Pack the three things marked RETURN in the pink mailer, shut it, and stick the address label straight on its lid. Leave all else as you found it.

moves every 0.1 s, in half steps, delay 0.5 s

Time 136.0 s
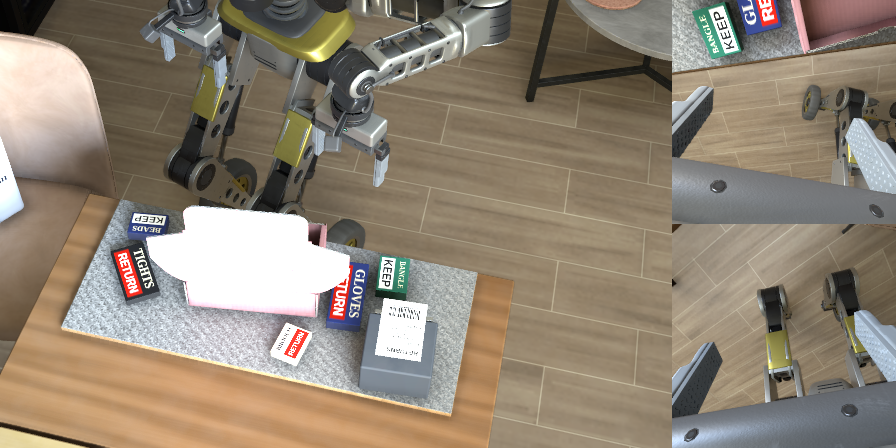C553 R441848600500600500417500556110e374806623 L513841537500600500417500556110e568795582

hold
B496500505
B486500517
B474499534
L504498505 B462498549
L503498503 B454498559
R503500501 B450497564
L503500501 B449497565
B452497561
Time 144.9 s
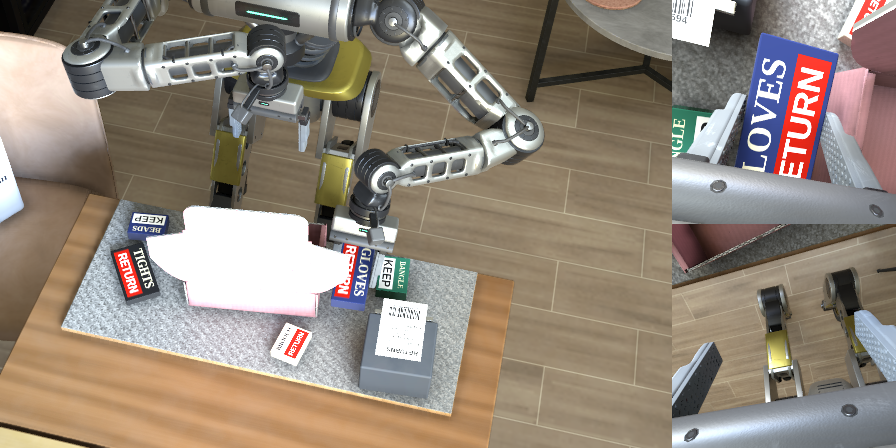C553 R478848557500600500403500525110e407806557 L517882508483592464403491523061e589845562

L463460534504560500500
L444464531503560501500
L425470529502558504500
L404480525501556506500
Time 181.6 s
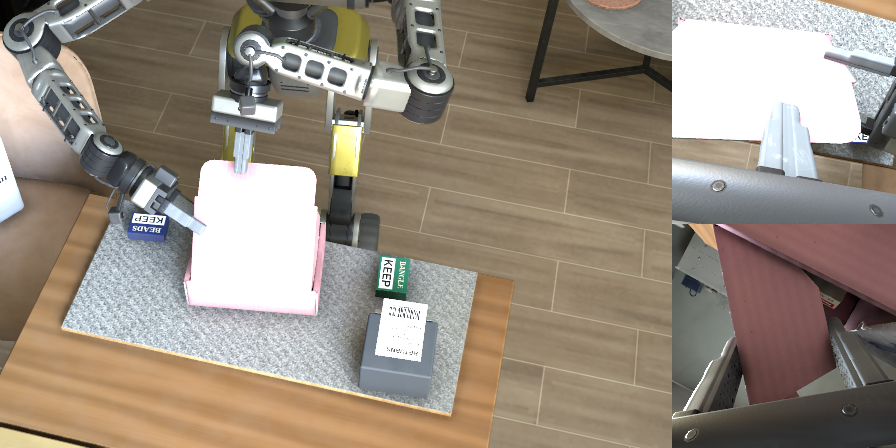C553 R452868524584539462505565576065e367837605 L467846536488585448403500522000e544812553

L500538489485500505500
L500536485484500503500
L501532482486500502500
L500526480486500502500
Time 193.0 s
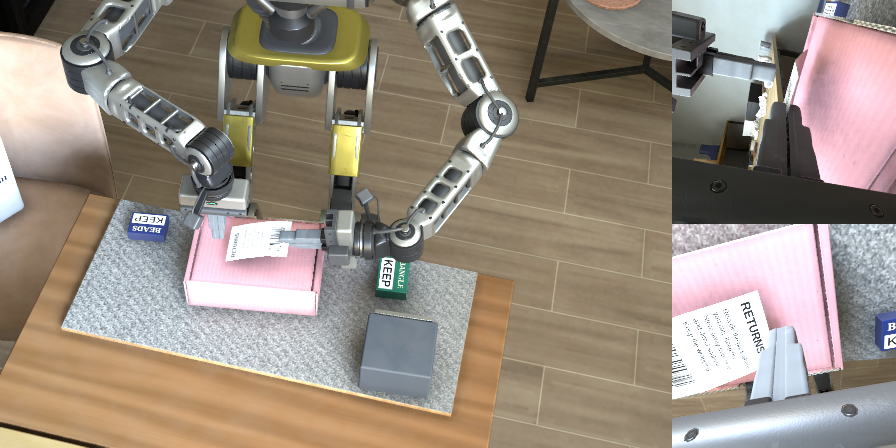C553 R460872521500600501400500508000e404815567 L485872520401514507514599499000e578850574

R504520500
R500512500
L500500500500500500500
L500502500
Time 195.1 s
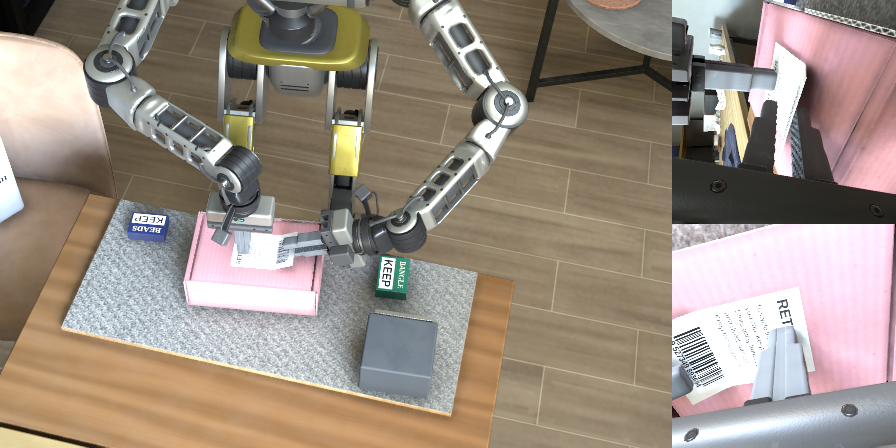C553 R468881521500600500400500508000e411820565 L487877520406535506534594497013e581842572

L520500496
L540498496500500500506
L552492494
R500512500 L558488494503500501514
R503500501 L554476494
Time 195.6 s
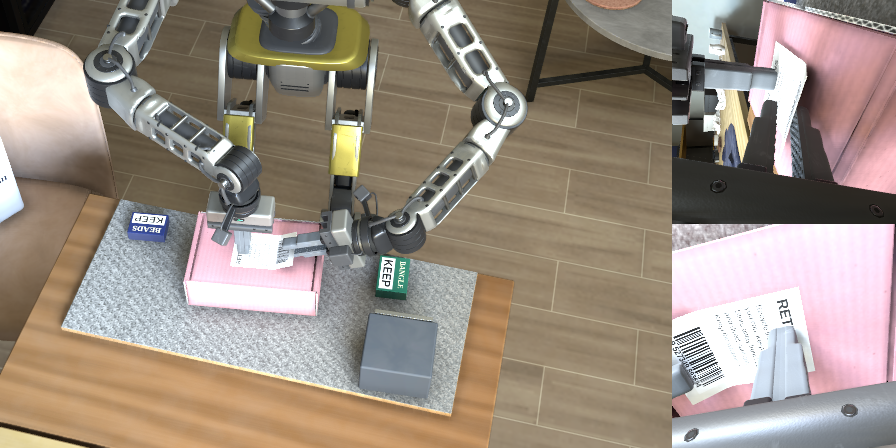C553 R468881521500600500400500508000e411820565 L487877519406534506534594497013e580842572

R509488500500500500512 L554470494500500500522
R526486499 L550462495
R540490497500500500521 L546460499500500500515
R550498495 L540466497
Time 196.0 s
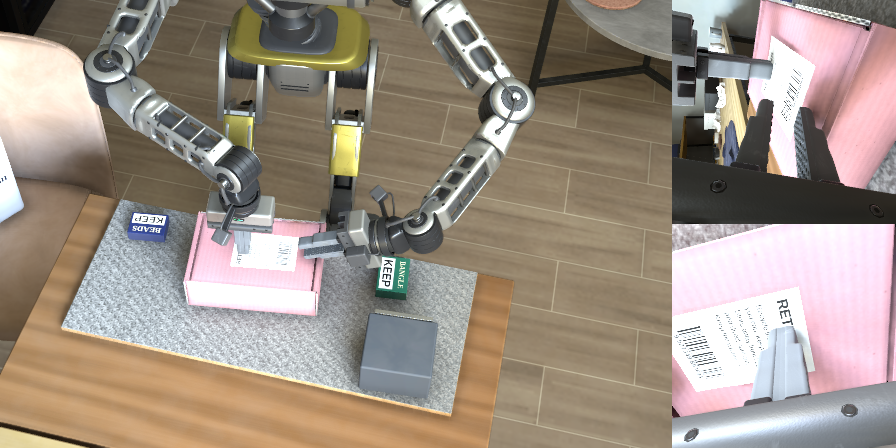C553 R468881521500600500400500508000e411820565 L497874518406534506534594497033e585840575

R550502495500500500504 L533472496
R538508496 L519484498
R523514498
R511518500
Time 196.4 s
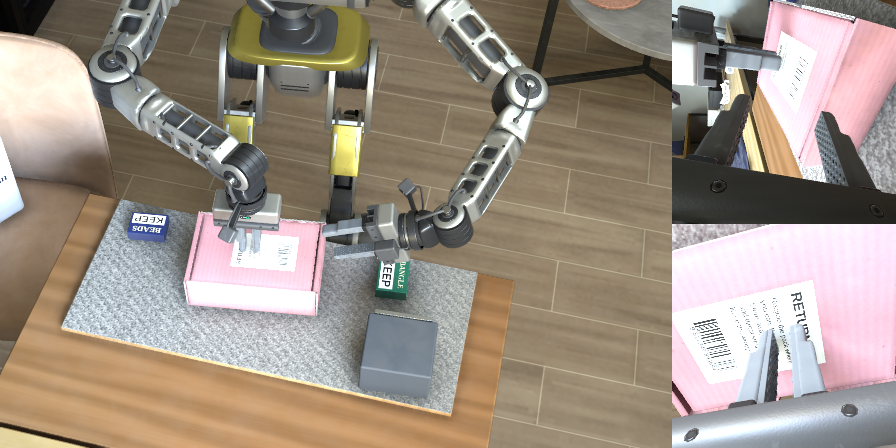C553 R473879521500600500400500508024e416819564 L508867517406534506534594498070e591836578

R502516499
R500516500
hold
hold
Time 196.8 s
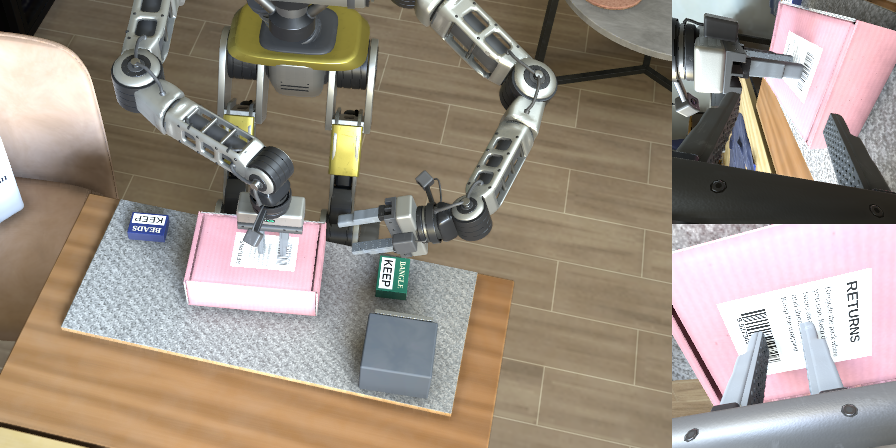C553 R482881520499600500400499508027e424820563 L513863517406534506534594498070e593834579

hold
hold
hold
hold
hold
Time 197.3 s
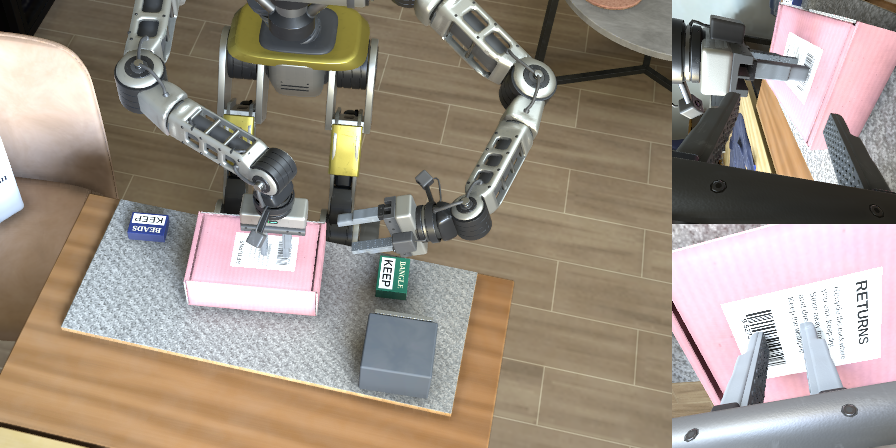C553 R482881520500600499400500508027e425821563 L512863517406534506534594497070e593834579

hold
R498494501e496488500
R495470502502500499528
R481438506
R465422515500500500540
R447428524500500500540
R438444528502500499540 L500500500
R443464523503500501514
R456480519e457486512
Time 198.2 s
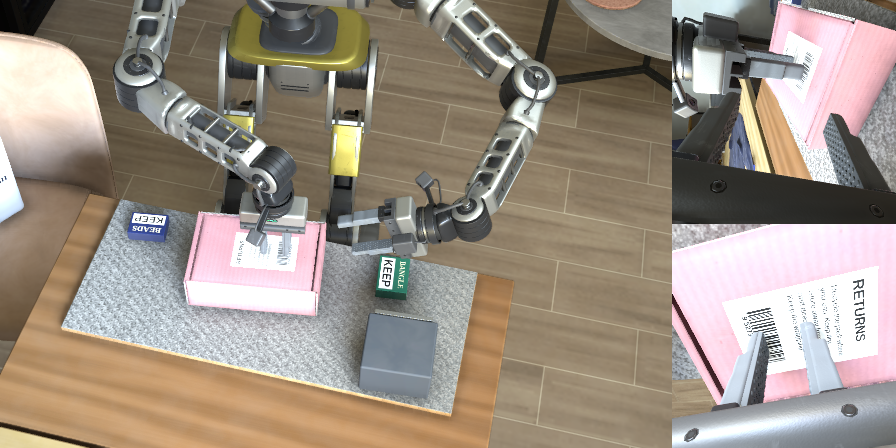C553 R481876520500600500400500508042e422816563 L513863517406534506534594498070e593834579

R476490511e475488509
R493498503500500500500
hold
hold
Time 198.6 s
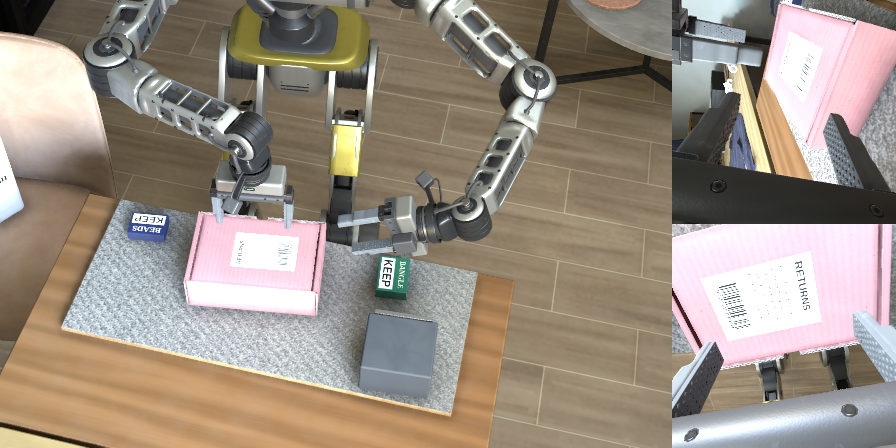C553 R469862525500600500400500508110e408811566 L512863517406534506534594498070e593834579

hold
hold
hold
hold
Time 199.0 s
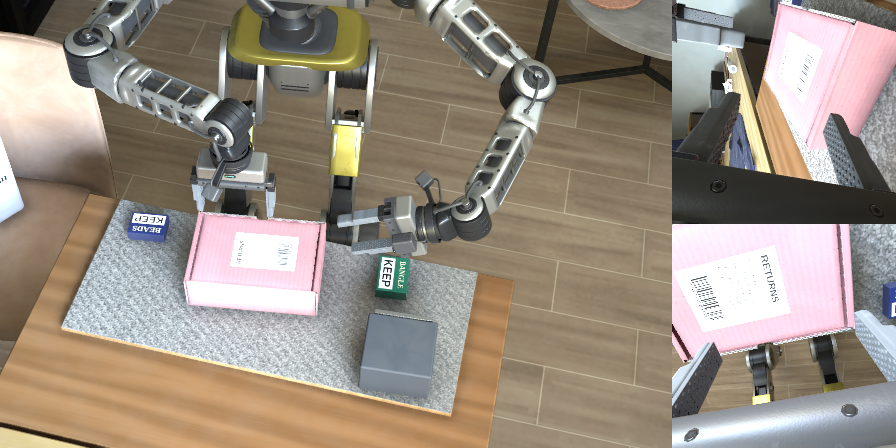C553 R465860527500600501400500508110e405809567 L513863517406534506534594498070e593834579

hold
hold
hold
hold
